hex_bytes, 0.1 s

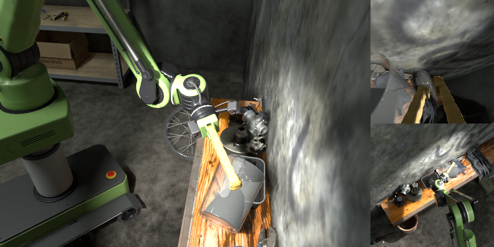R 102 479 391, 32 27 -91, -18 -93 -34, 5. Camera 691, 0 63 77, 100 0 0

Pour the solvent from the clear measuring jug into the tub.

81D8097E47CA8037D3FFF
